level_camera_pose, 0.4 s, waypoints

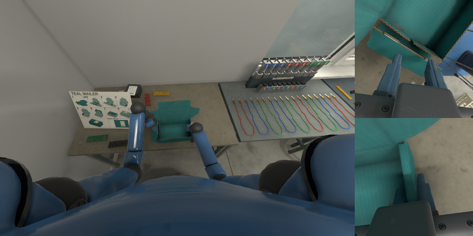R 104 829 434, -5 86 50, 100 0 10, 14. L -157 721 374, 23 97 1, 49 -11 -87, 40. Base. Camera 858, 0 85 53, 100 0 0
R526707358495586550600500510014 L461680343523597501549489413040 B500500500

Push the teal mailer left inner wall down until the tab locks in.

R526707358495586550600500510008 L456681343536593499565474428040
